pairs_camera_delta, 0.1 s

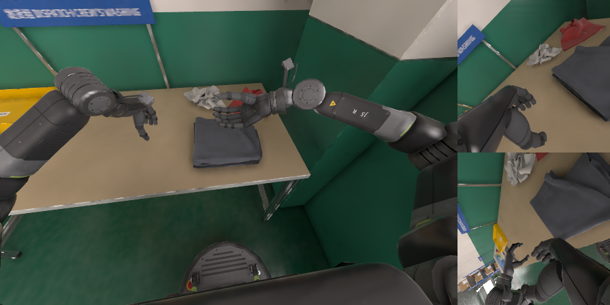R -25 -134 426, -97 -2 -25, -24 23 94, 60, tips 15 9 124, 21 85 125, 4 84 125, -13 85 121, -27 87 109. L -270 -81 523, -1 62 78, 0 78 -62, 60, tips 15 -9 124, 21 -84 125, 4 -84 125, -13 -85 122, -27 -87 109. Base. Head -8 48. Camera 545, 1 -62 -79

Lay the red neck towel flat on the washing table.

R: position x=-5 y=-48 z=-9 rotation rx=-28.5 ry=-7.9 rz=+19.5 grip=+1 thumb thumb_x=+0 thumb_y=+0 thumb_z=+0 ring ring_x=+0 ring_y=+0 ring_z=+0 little little_x=+0 little_y=+0 little_z=+0 | L: position x=+0 y=+0 z=+0 grip=+1 thumb thumb_x=+0 thumb_y=+1 thumb_z=+0 index index_x=+0 index_y=+0 index_z=+0 middle middle_x=+0 middle_y=+0 middle_z=-1 ring ring_x=+0 ring_y=+0 ring_z=+0 little little_x=+0 little_y=+1 little_z=+0 | base forward=+0 left=+0 turn_left=+0.0
